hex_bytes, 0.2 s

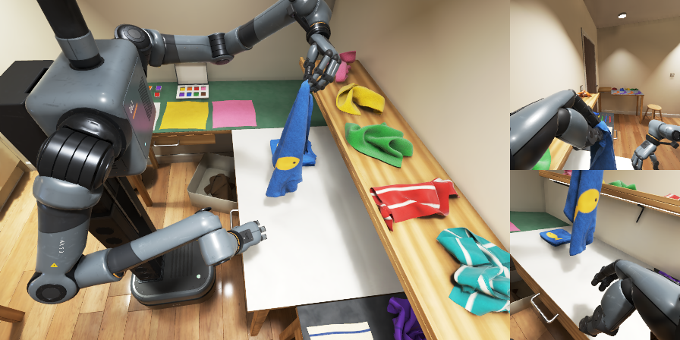R 1 747 352, -14 93 34, 92 -1 40, 60, tips 17 8 124, 27 85 125, 6 85 124, -16 85 121. L 164 349 592, -35 74 -57, -57 32 76, 0, tips 16 -38 124, 24 -51 125, 6 -50 126, -13 -48 121. Base. Camera 1721, 4 77 64, 100 -5 0

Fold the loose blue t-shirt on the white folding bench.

7EB8137E17BA94D8715EF8008008008008008008008008008008008008158A27CD73183D8E9FFF800800800800800800800800800800800800800800800
